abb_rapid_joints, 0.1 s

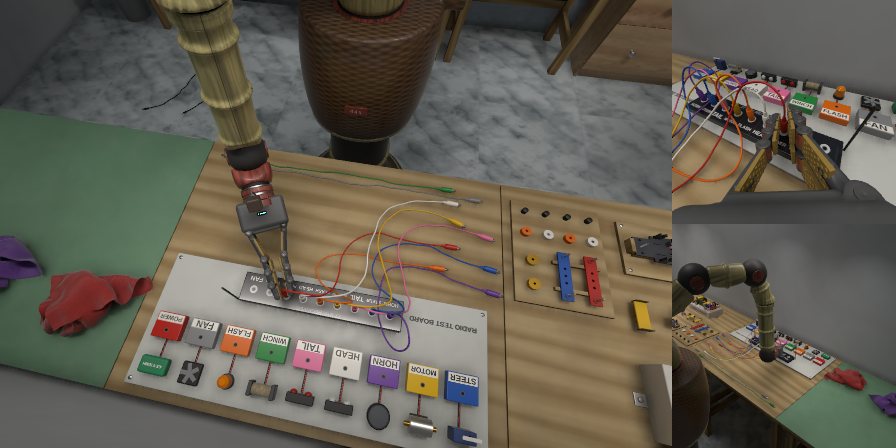R joints 23 49 29 98 129 63 2, 694 -70 67, 82 41 -41, 46 -89 2, 11. Torso joints 285. Base. Camera 817 70 680, -41 -9 -91, -18 98 -1
MoveAbsJ [22.9,48.6,29.0,97.7,129.0,63.1,2.3], vmax, fine, tool0;
g_MoveTo 10.7;
Set_torso [284.6];
Set_base [0.0,0.0,0.0];

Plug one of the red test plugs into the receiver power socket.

MoveAbsJ [22.7,49.5,29.1,96.9,129.3,62.3,2.3], vmax, fine, tool0;
g_MoveTo 0.0;
Set_base [0.0,-0.1,0.0];
